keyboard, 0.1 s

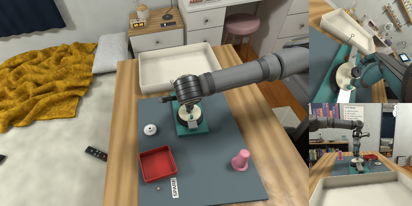R 58 527 436, 0 100 0, 31 0 95, 40, tips 13 14 104, 20 66 105, 5 66 105. Base. Camera 634, -10 75 66, 99 14 0

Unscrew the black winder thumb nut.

> x3 thumb 0 3 1 index 0 -2 1 middle 0 -3 1
